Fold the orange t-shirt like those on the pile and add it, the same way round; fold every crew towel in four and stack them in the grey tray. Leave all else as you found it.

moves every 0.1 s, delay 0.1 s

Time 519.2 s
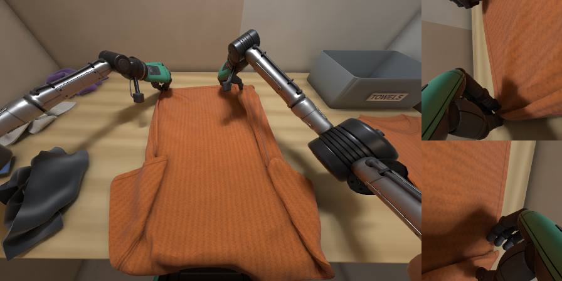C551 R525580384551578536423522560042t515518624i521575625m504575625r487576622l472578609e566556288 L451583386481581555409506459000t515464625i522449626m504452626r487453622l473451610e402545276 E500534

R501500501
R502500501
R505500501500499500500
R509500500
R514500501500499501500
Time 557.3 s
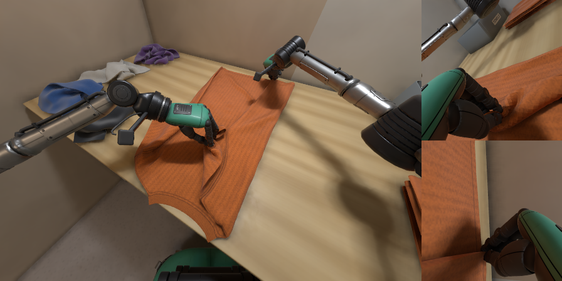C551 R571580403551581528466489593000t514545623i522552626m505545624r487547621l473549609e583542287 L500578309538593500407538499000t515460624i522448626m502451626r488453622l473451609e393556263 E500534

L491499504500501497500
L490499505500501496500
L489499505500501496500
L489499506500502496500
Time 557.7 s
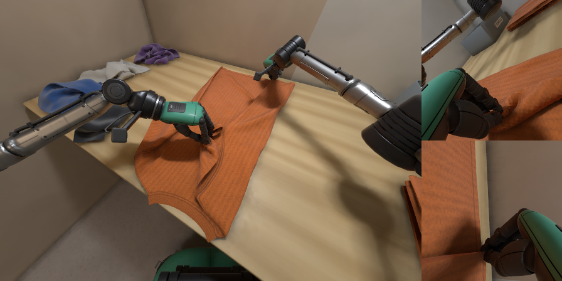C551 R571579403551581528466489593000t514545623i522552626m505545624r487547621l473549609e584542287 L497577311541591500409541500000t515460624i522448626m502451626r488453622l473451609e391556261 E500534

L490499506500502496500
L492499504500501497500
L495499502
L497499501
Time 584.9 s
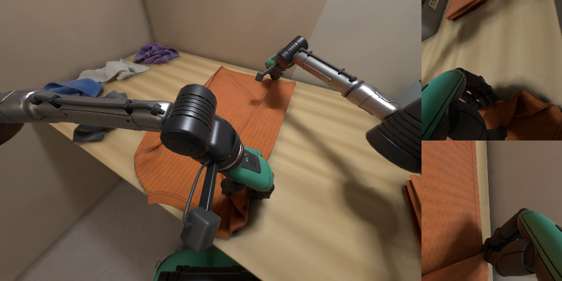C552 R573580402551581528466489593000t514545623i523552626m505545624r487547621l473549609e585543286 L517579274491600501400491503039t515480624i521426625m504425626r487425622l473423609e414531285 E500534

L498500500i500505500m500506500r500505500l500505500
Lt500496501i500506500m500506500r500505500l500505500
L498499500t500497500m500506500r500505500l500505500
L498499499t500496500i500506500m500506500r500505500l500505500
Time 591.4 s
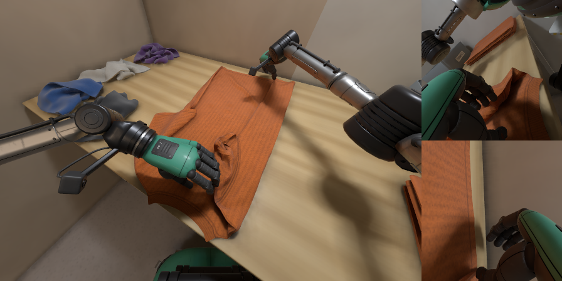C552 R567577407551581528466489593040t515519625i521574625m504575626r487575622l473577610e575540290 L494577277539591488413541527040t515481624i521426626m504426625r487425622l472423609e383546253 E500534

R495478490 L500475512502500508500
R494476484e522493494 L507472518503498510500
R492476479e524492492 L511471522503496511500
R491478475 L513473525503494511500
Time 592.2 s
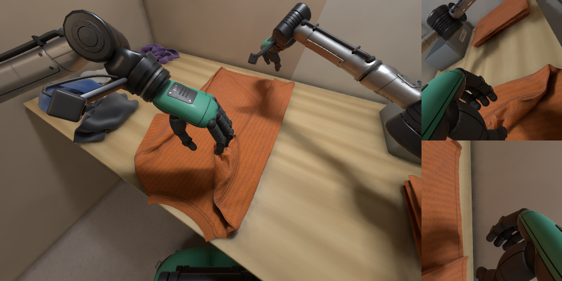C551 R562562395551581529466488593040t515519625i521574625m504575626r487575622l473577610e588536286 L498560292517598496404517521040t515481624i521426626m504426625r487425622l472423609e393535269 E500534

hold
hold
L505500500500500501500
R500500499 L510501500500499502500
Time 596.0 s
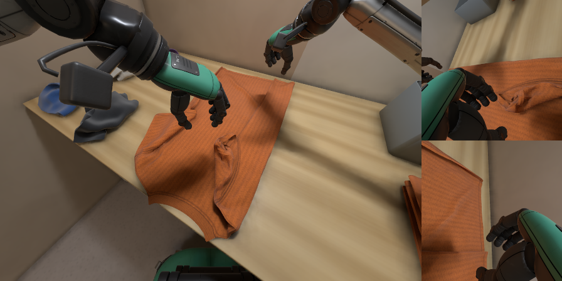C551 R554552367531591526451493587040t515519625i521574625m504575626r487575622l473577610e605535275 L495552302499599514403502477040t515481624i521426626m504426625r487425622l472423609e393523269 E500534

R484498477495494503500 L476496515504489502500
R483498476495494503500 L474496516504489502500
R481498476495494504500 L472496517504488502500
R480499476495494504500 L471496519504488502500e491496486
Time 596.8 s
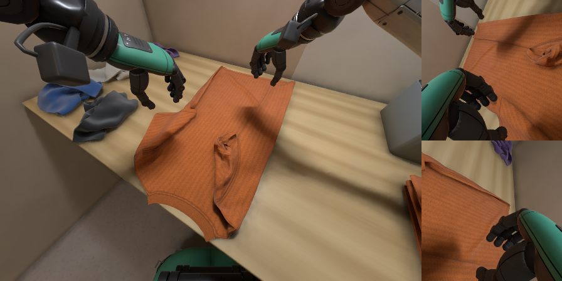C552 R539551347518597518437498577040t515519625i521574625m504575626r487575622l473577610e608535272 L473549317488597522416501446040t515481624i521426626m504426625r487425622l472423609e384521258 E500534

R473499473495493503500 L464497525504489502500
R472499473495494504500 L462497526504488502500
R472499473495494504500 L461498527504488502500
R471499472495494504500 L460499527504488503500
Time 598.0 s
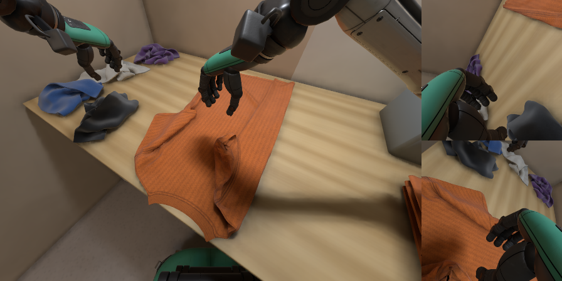C551 R505551315502600503420500560040t515519625i521574625m504575626r487575622l473577610e599537280 L427548348469592525447505415040t515481624i521426626m504426625r487425622l472423609e380524250 E500534

R486499488498498502500 L483499512502496501500
R489500491 L486499510501496501500
R492500494499499501500 L491500507501497501500
R496500496e499497501 L495500504
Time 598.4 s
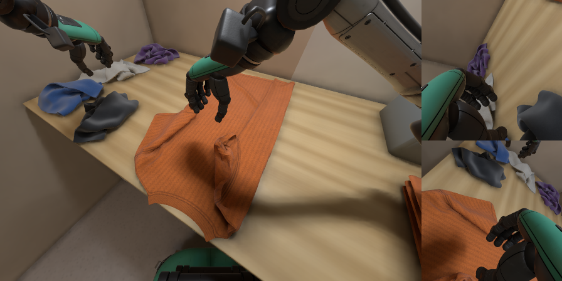C551 R499551310500600501418500558040t515519625i521574625m504575626r487575622l473577610e595537282 L420548354467591525452507412040t515481624i521426626m504426625r487425622l472423609e380525251 E500534

R499499498500499500500
R500499499 L499499500
hold
hold
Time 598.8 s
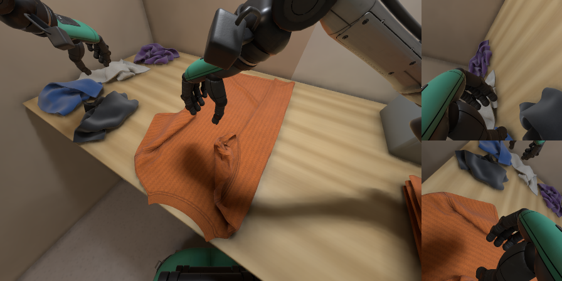C551 R497551308500600500418500557040t515519625i521574625m504575626r487575622l473577610e595536282 L417548355465590525454507412040t515481624i521426626m504426625r487425622l472423609e381525252 E500534

E502499
E515495
E539487
E571477
E604466
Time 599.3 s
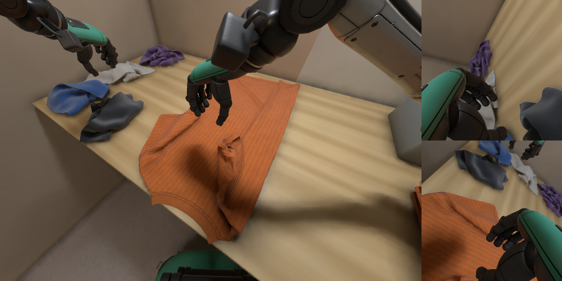C551 R501551308500600500420500560040t515519625i521574625m504575626r487575622l473577610e597537278 L423548359467590527450507414040t515481624i521426626m504426625r487425622l472423609e382525257 E503534

E631457
E651451
E661448
E660449
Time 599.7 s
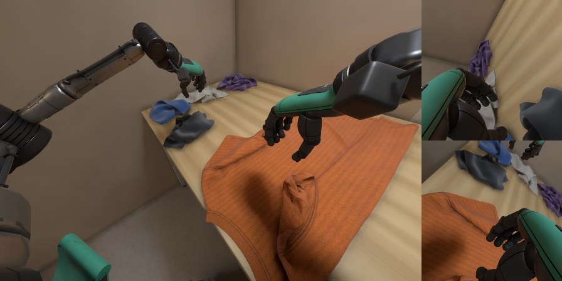C539 R537556298500600500456500590040t515519625i521574625m504575626r487575622l473577610e609541228 L490552378482590539417507445040t515481624i521426626m504426625r487425622l472423609e407530305 E530524

E649452
E628459
E599468
E564479
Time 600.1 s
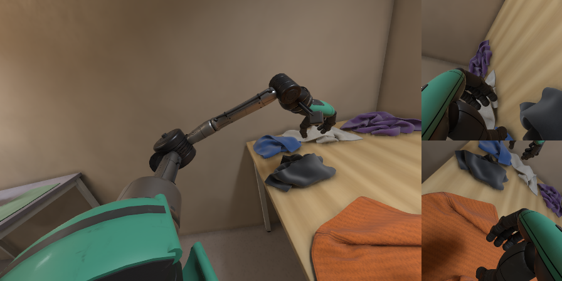C521 R569563266500600500512500599040t515519625i521574625m504575626r487575622l473577610e591548168 L573559359506590542400507499040t515481624i521426626m504426625r487425622l472423609e464537343 E563514

hold
hold
hold
hold
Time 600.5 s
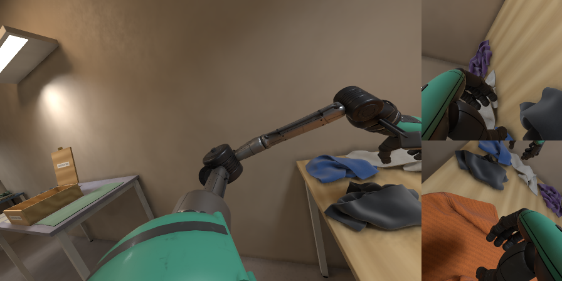C511 R576567245500600500540500592040t515519625i521574625m504575626r487575622l473577610e569552144 L607563332518590539404507529040t515481624i521426626m504426625r487425622l472423609e498541349 E579509

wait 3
E491503
E469510
E438520
E405531
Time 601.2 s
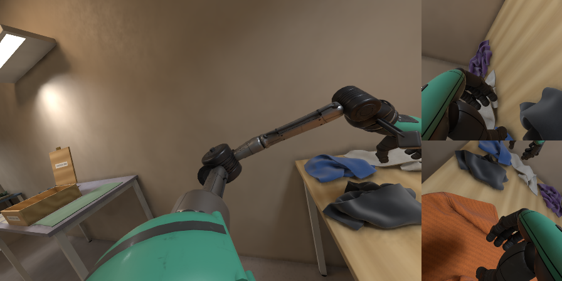C512 R576566247500600500537500593040t515519625i521574625m504575626r487575622l473577610e572552146 L604563335517590539404507526040t515481624i521426626m504426625r487425622l472423609e495540349 E578509

E376540
E354547
E342551
E339552
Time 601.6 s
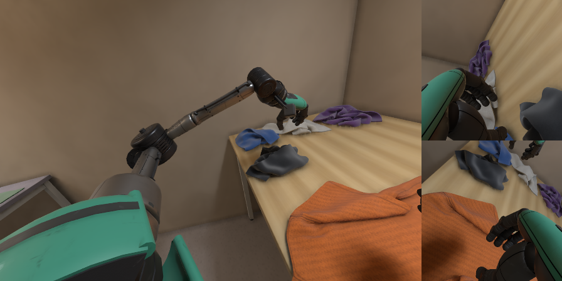C527 R560560279500600500492500600040t515519625i521574625m504575626r487575622l473577610e601546187 L546557370498590543402507480040t515481624i521426626m504426625r487425622l472423609e443534334 E552517

E347550
E365544
E391536
E425525
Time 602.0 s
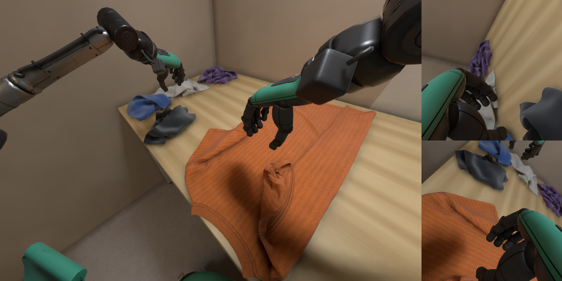C544 R523554304500600500439500580040t515519625i521574625m504575626r487575622l473577610e607539249 L462550374475590535428507430040t515481624i521426626m504426625r487425622l472423609e394528287 E519528

hold
hold
hold
hold
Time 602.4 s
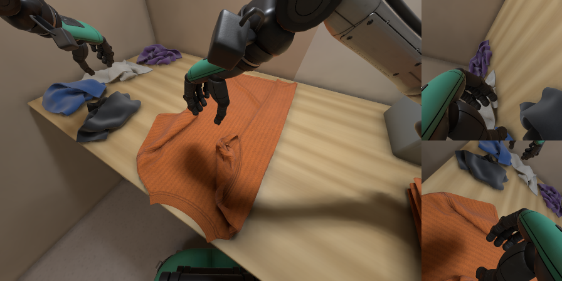C551 R498551308500600500418500558040t515519625i521574625m504575626r487575622l473577610e595536281 L419548356466590526453507412040t515481624i521426626m504426625r487425622l472423609e381525253 E501534

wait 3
B500501498
B500505492
B500512483
B501519474
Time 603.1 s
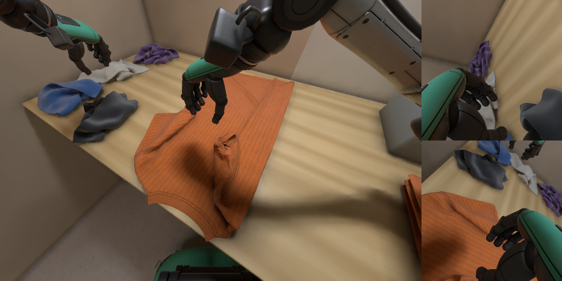C552 R498551308500600500418500557040t515519625i521574625m504575626r487575622l473577610e594536282 L417547355465590525454507412040t515481624i521426626m504426625r487425622l472423609e380525252 E500534

B501525464
B501531455
B502537446
B503542438
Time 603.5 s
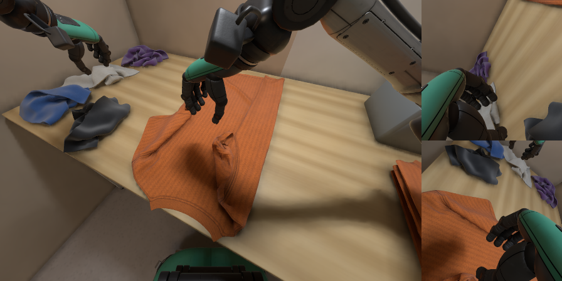C552 R498551308500600500418500557040t515519625i521574625m504575626r487575622l473577610e595536282 L417548355465590525454507412040t515481624i521426626m504426625r487425622l472423609e380525252 E500534

B503547431
B503551426
B504555421
B505557417
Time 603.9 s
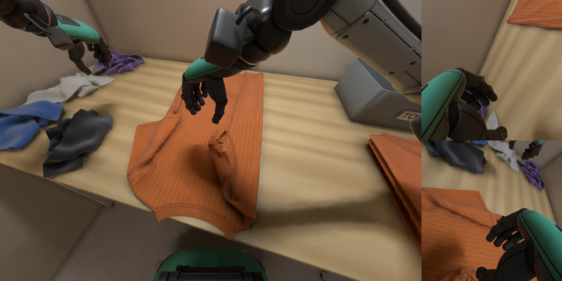C551 R498551308500600500418500557040t515519625i521574625m504575626r487575622l473577610e595536282 L417548355465590525454507412040t515481624i521426626m504426625r487425622l472423609e380525252 E500534

B505558415
B505559414
B504559414
B504559415
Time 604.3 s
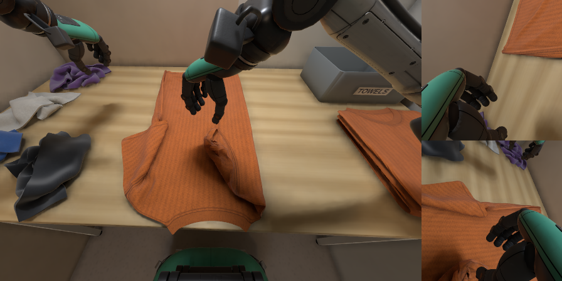C551 R498551308500600500418500557040t515519625i521574625m504575626r487575622l473577610e594536279 L417548355465590525454507412040t515481624i521426626m504426625r487425622l472423609e379525255 E500534

B504557417
B505555420
B504551426
B503547432
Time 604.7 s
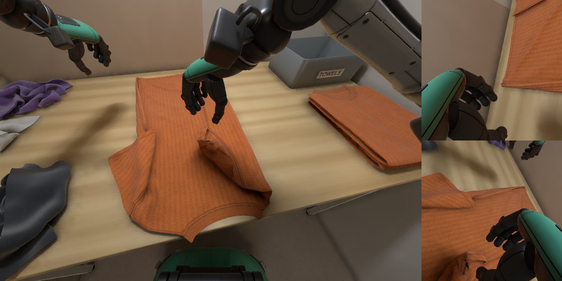C551 R498551308500600500418500557040t515519625i521574625m504575626r487575622l473577610e595536280 L417548355465590525454507412040t515481624i521426626m504426625r487425622l472423609e380525255 E500534

B502542438
B502538445
B502532453
B501526462
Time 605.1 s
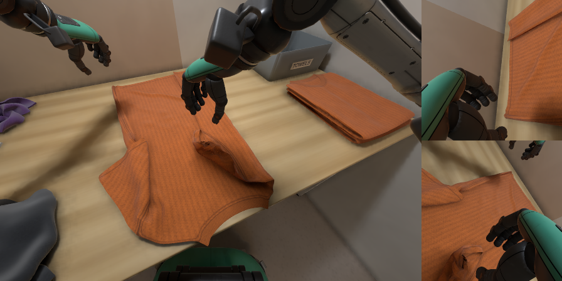C551 R498551308500600500418500557040t515519625i521574625m504575626r487575622l473577610e595536282 L417548355465590525454507412040t515481624i521426626m504426625r487425622l472423609e381525252 E500534

B501519472
B500513482
B500506492
hold
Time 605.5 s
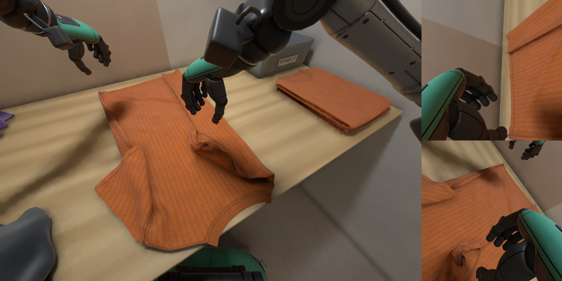C552 R498551308500600500418500557040t515519625i521574625m504575626r487575622l473577610e595536282 L417548355465590525454507412040t515481624i521426626m504426625r487425622l472423609e381525252 E500534

hold
hold
hold
hold
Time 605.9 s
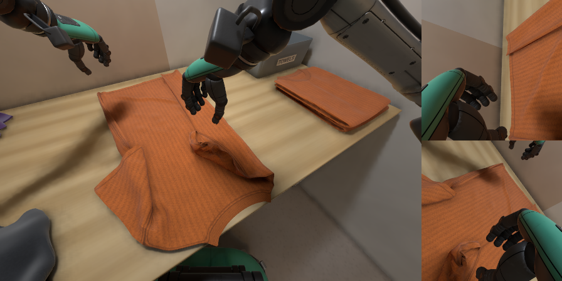C552 R498551308500600500418500557040t515519625i521574625m504575626r487575622l473577610e595536282 L417548355465590525454507412040t515481624i521426626m504426625r487425622l472423609e380525252 E500534

R496500497500499500500t500501500i500499500m500499500r500496500l500496500 L498500501i500501500r500503500l500503500
R491500494500497500500t500510498i500495499m500497499 L496501502t500492499i500505499m500501500
R482500490501494500500t500503500i500498500m500497500r500498500l500500499 L492503505501500501500t500498501i500503500r500502500
R474500486501492500500t500507499i500497500m500498500r500499500l500499500 L488504507501501502500t500494499i500504499m500501500r500501500
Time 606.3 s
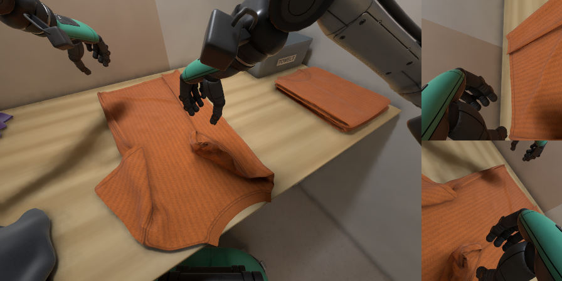C552 R496551307500600500417500555037t515521624i521573625m504574625r487572622l473574610e593536283 L417548356465590525454507412038t515480624i521427625m504426625r487427622l472425609e380525252 E500534

R465501481501489500500t501516496i500491499m500495499l500499500 L484506510501501503500t501484496i500509498m500505499
R459502478502487500500t500502500i500499500m500499500 L482508511502500503500t500499500i500501500m500499500
R456502477502486501500t500494501 L481511512502500504500t500505501i500496501m500501501
R456503477502485501500 L480512512502501504500
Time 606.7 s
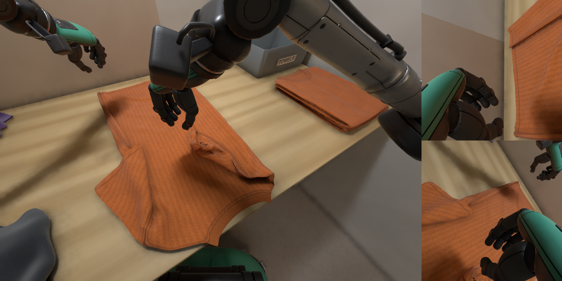C552 R483552300500600502409499542018t516534622i521566625m504569625r487571622l473573609e583536288 L411550360463589527453507412021t516468622i521435624m504429624r487428622l472426609e381526252 E500534

R457504478502485501500 L481512512502501504500
R458506479502485501500e465498507 L481513511502501503500
R459507480502485501500 L482514511502501503500
R460507481502485501500 L482514510502501504500
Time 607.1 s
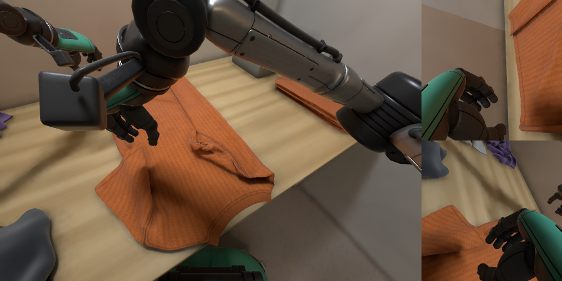C551 R465554291499600505403498522031t515524624i521570625m504571625r487571622l473573609e568536292 L403556365458586530452507413033t515477624i521429625m504429626r487428622l472426609e381528252 E500534

R462508482502485501500 L483516510502501504500
R463510483502485501500 L484516509
R465515485503486502500 L485517509501501502500
R468521486504487502500e477501499 L486517508501502502500
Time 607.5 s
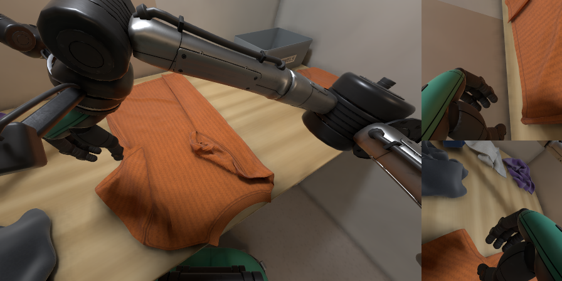C551 R449557284497600507400497501032t515524624i521570625m504571625r487571622l473573609e553537293 L395562369455583532450506414033t515477624i521429625m504429626r487428622l472426609e381530253 E500534

R474524489505489502500e485491500 L488516506501502502500
R479523492504491502500e491485500 L490514504
R486516495503494502500e494487499 L493508503501501501500
R492510497501496501500e497492499 L497505502
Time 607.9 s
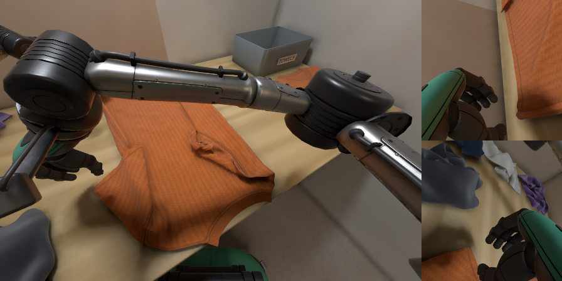C552 R437566279494599512401496484032t515524624i521570625m504571625r487571622l473573609e546534292 L390568372454582534448506415033t515477624i521429625m504429626r487428622l472426609e381531253 E500534

R497505499501498501500e500497500
L500501500
hold
hold
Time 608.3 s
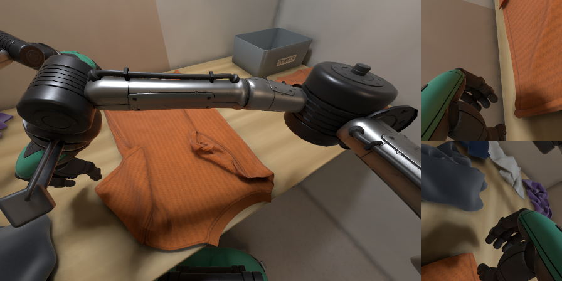C551 R435569279492599513402495480032t515524624i521570625m504571625r487571622l473573609e544532292 L389570372454582534448506415033t515477624i521429625m504429626r487428622l472426609e381532254 E500534

hold
hold
L500499500
hold
hold
L501499500
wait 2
R500501499500499500500t500502500i500499500m500499500r500499500l500499500e501497500 L500501500500501500500t500499500i500501500m500501500r500502500l500502500
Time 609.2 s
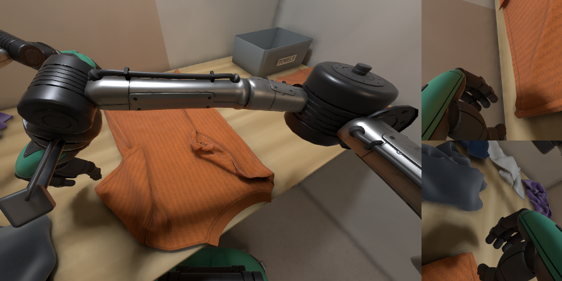C551 R435569279492599513402495480032t515524624i521570625m504571625r487571622l473573609e545532292 L389570372454582534448506415033t515477624i521429625m504429626r487428622l472426609e381532254 E500534

R500504499499497500500t500507499i500497500m500498500e501495500 L501504499500502500500t501490498i500505499m500503499
R501508499499494499500t500502500i500499500m500499500e500494500 L501509499500504500500t500498500i500501500m500501500r500502500l500502500
R501512499499491499500t500499500e499494500 L501513498500506500500t500490498i500505499m500504499
R500514499499490499500e498496500 L500515499500507500500t499504501i500500501m500501500
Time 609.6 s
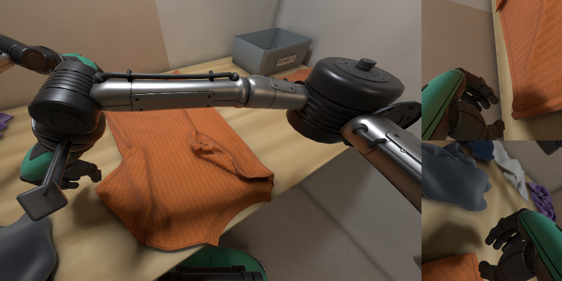C551 R435571279492599512403495476026t515528624i521568625m504569625r487570622l472572609e545531292 L390572373455582536445506417025t516472623i521432625m504431625r487430621l472428609e381532254 E500534

R500515500498490499500e497503500 L500515499500507500500t500497500i500503500m500502500
R500515500499492499500 L500514499500505500500t500506501i500498500m500499500
R500515500499494499500 L500514499500504500500i500499500m500499500
R500515499 L501514499t500504501
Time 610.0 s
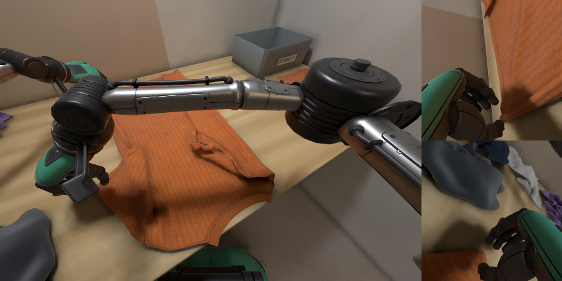C552 R435578278492599509407496462029t515525624i521569625m504569625r487570622l472572609e544531292 L390578372458582540437506422025t515472624i521433625m504432625r487430621l472428609e381534252 E500534

R500514499 L501513500
R500511500 L501510500
R500507500e500510499 L500506500
R501503500
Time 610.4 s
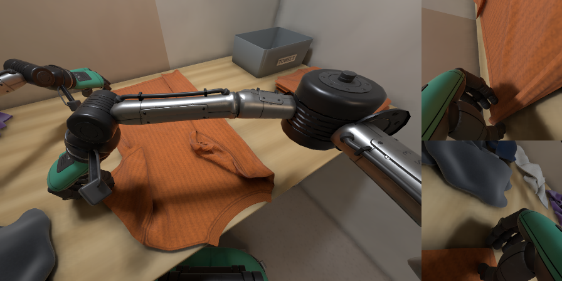C552 R435583278493599508408497461029t515525624i521569625m504569625r487570622l472572609e543535292 L390583372459582540436506423029t515475624i521432625m504431625r487430621l472428609e381535253 E500534

hold
Rt500499501
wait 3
Rt500498500 Li501499500
Rt500497500 L500501500
hold
hold
Rt501497501 L500501500
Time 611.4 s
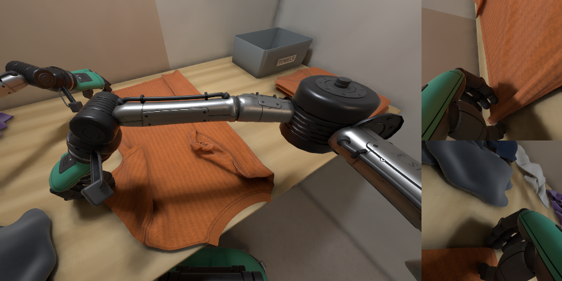C551 R435583278493599508408497461029t515525624i521569625m504569625r487570622l472572609e544537292 L390584372459582541436506423029t515475625i521431625m504431625r487430621l472428609e381536253 E500534

hold
Rt500503500i500496500m500495500r500495500l500495500 Lt500494500i500504500m500504500r500505500l500505500
R501501501t500505500 L501501501
R502501501i500496500m500495500r500495500l500495500 L501501502i500505500m500504500r500505500l500505500
R502501501t500505500i500495500m500495500r500495500l500495500 L501501502t500495500i500505500m500504500r500505500l500505500
R502501501t500504500m500495500r500495500l500495500 L501501501t500495500i500505500m500504500r500505500l500505500
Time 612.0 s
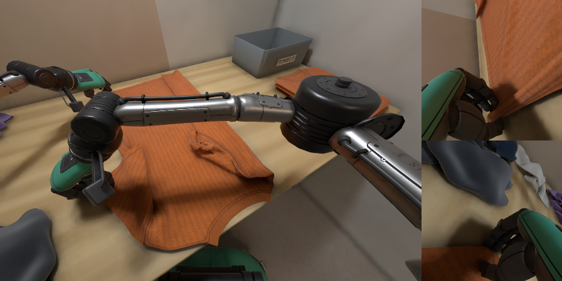C551 R436583278493599509408497461020t515529624i521565625m504564625r487565622l472567609e544537292 L390584373459582541436507423019t515470625i521435625m504435625r487436622l472434609e381536253 E500534

R502501501t500504500i500495500m500495500r500495500l500494500 L501501501t500495500i500505500m500504500r500505500l500505500
R502501501t501505500i500495500m500495500r500495500l500494500 L501501502t500495500i500506500m500505500r500505500l500505500
Rt501505500i500495500m500495500r500495500l500494500 Lt500495500i500506500r500505500l500505500
R501501501t501505500i500495500m500495500r500495500l500494500 L500502502t500495500i500506500m500505500r500505500l501505500
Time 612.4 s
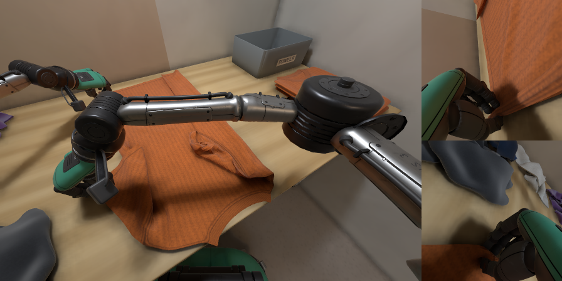C551 R437583279493599509408497461010t515533625i521559625m504558626r487558622l472559609e545537292 L391584373459582541436507423008t515464625i521440626m504441625r487442622l472440609e381536254 E500534

R502501501t500505500i500495500m500494500r500495500l500494500 L500502502t500494499i500507499m500505500r500505500l501505500
R502501501t500505500i500495500m500494500r500495500l501494500 Lt500493499i500508499m500505500r500505500l500505500
R502502502t500506500i500494500m500494500r500495500l501494500 L500502501t500493499i500507499m500505500r500505500l500505500
R502502502t501506500i500494499m500494499r500495500 L500502502i500502499m500505500r500505500l500505500
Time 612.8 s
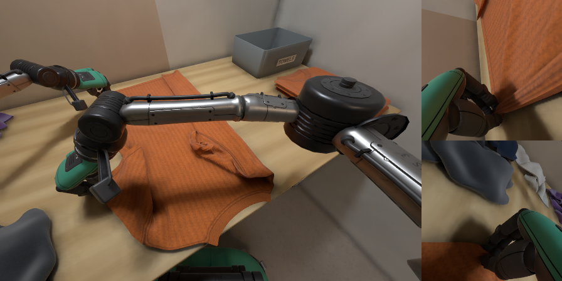C551 R437583279493599508408497461001t514538625i521554626m504553626r487553622l472553610e546537292 L391584374459582541436507423000t515460625i521445626m504446625r487448622l473446609e382536255 E500534

R502502502t500508499i500493498r500495500 L501503502t500497499m500505500
Rt501511496i499492497m501494497 Lt500496499i500504499m500501500
R501502501t503528487i498483493m501490494 Lt502480492i499513496m500504497
R501502501t506541476i497475488m502485492 L500502501t505465482i499521491m501508494
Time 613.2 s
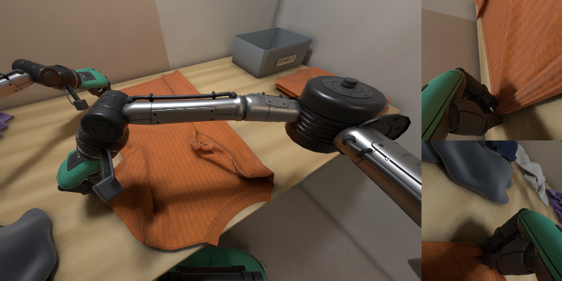C551 R438583279493599508408496461000t515540626i522553626m503551627r487547622l473549610e546537293 L392584374459582541436507423000t515461625i521446626m504450626r487452622l473451609e382536255 E500534

Rt507545472i496473486m502484491 Lt507454472i498526487m501511493
Rt507543473
Rm503486492
Li497527486
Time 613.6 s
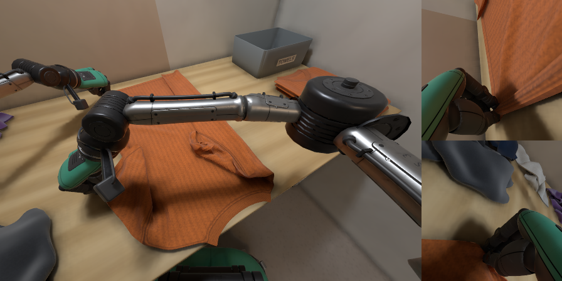C551 R438583280493599508408497461000t514542624i522552626m503549626r487546622l473549610e546537293 L392584375459582541436507423000t513456624i522446627m505454623r487453622l473451609e382536255 E500534

Lt508460474
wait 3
R500500500 L500503500
R500499500 L500502500500500500500
R499496499 L500501500
R499493498 L500499500500499500500e500496501
R500490497499500500500 L500496500500498500500
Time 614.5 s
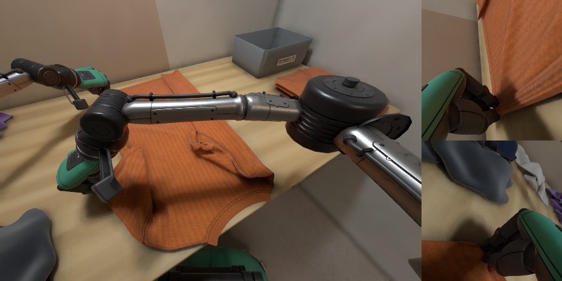C551 R438582279493599508408497461000t514542624i522552626m503549626r487546622l473549610e546537292 L392583374459582541437507423000t514455624i523446627m504454623r487453622l473451609e382536255 E500534

R501488496 L500493501
R501486496499501500500 L500491501501498499500
R502483495 L501489501501497499500
R503482495499501500500 L502489501501497499500
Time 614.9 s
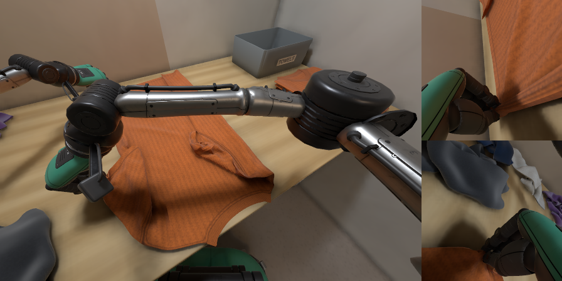C551 R438578278493599507408496462000t514542624i522552626m503549626r487546622l473549610e546535292 L392581375459582540438507422000t514455623i523446627m504454623r487453622l473451609e382535255 E500534

R504481495499501500500 L503489501501497500500
R506481495498501500500 L504489502501497500500
R508480495498501500500e507489501 L506489503501496500500
R510479495498501500500 L508489504500496499500
